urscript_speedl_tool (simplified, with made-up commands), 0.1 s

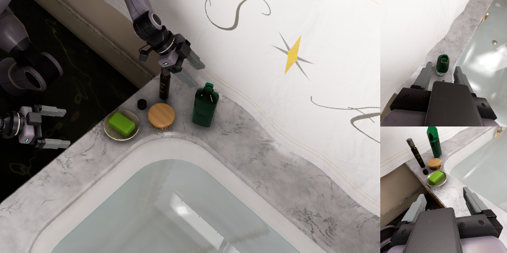R -250 1354 750, 86 47 20, 22 2 -98, 94. L 124 1243 884, 68 70 -22, -32 2 -95, 56. Camera 1475, 8 87 49, 100 -9 0

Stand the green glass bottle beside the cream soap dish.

right: speedl(in_tool([-0.031, -0.002, 0.018, 0.07, -0.20, -0.06]), a=5)
right: rq_move(0)
left: speedl(in_tool([0.002, -0.005, 0.026, 0.00, 0.00, 0.00]), a=5)
left: rq_move(103)
